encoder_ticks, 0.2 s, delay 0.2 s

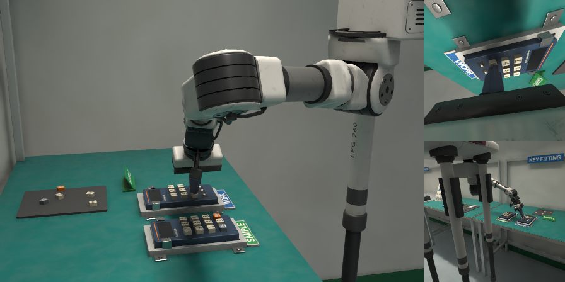R joints -28 99 110 136 -76 -43 -14, 489 -294 53, -6 -46 -89, 99 -13 0, 0. Torso joints 654. Base. Camera 844 863 508, -32 -91 -27, -94 33 0
1727,3176,3295,3594,1188,1562,1889,0,654,0,0,2048

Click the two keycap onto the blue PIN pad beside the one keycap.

1732,3200,3241,3580,1171,1531,1789,24,654,0,0,2048
